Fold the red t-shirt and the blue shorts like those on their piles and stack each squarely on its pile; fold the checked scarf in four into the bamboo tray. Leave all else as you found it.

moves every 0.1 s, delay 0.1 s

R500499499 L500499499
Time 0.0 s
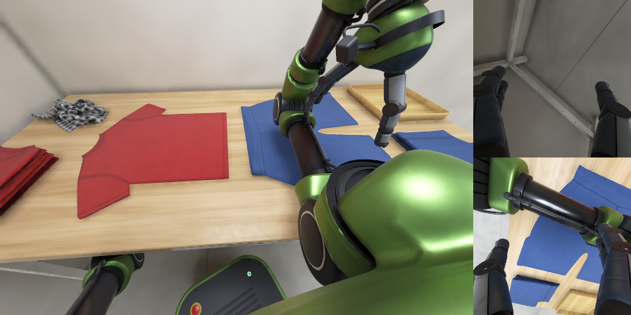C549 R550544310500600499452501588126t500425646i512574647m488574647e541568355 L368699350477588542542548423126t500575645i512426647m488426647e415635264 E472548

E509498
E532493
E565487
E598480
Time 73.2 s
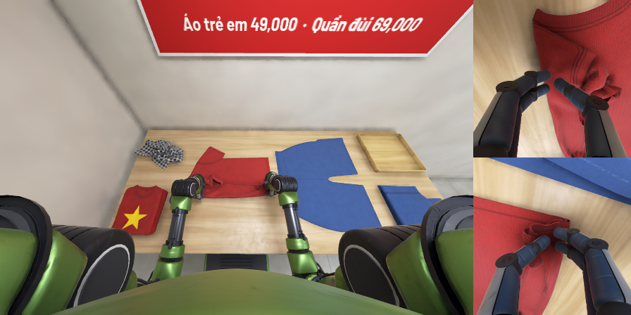C558 R543709325500600500536500407005t500488645i512511646m488511646e556655223 L452703318500600500524500597005t500512645i512489647m488490646e443654215 E500557

R502500521
R502500520
R502500520
R501499519
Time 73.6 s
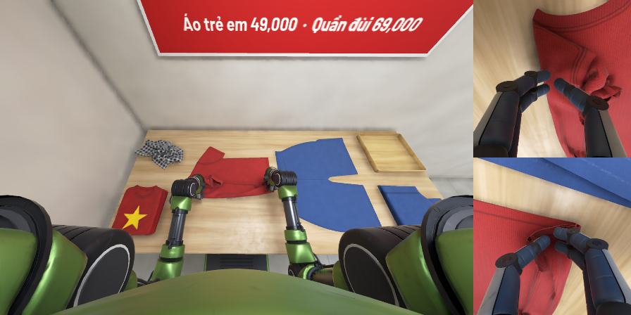C558 R544709332500600500536500407005t500488645i512511646m488511646e555656230 L452703318500600500524500597005t500512645i512489647m488490646e443654215 E500557

R501499518
R500496517
R500494516
R500490516
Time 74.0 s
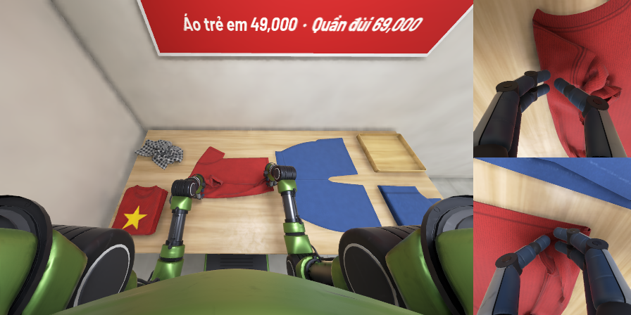C558 R544709338500600500536500407005t500488645i512511646m488511646e555657236 L452703318500600500524500597005t500512645i512489647m488490646e443654215 E500557

R500487515
R500485514
R500485511
R500487509
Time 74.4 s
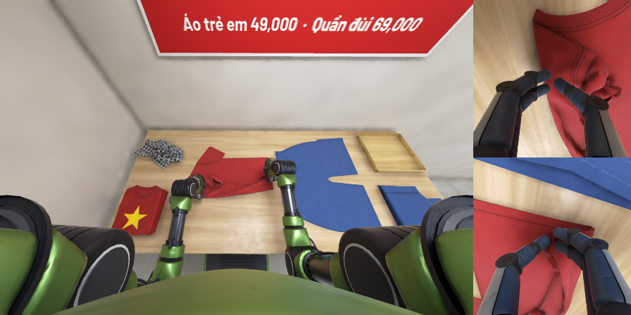C558 R544706343500600500536500407005t500488645i512511646m488511646e555657241 L452703318500600500524500597005t500512645i512489647m488490646e443654215 E500557

R500490506
R500494503
hold
hold
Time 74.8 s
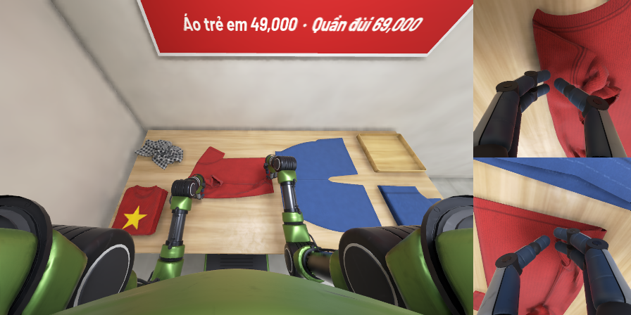C558 R544702346500600500536500407005t500488645i512511646m488511646e555657244 L452703318500600500524500597005t500512645i512489647m488490646e443654215 E500557

R500498500
hold
hold
L500500499
L500503499
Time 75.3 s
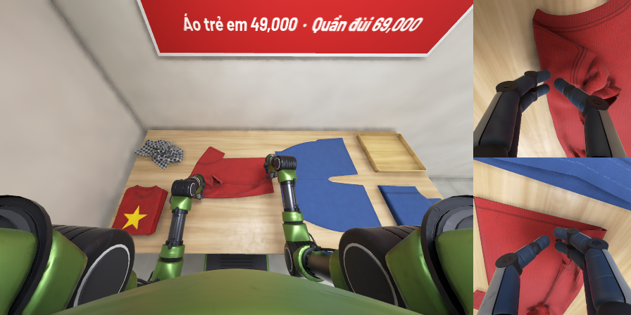C558 R544702346500600500536500407005t500488645i512511646m488511646e555657244 L452703318500600500524500597005t500512645i512489647m488490646e443654215 E500557

L501506500
L501509500
L501511500
L501511500
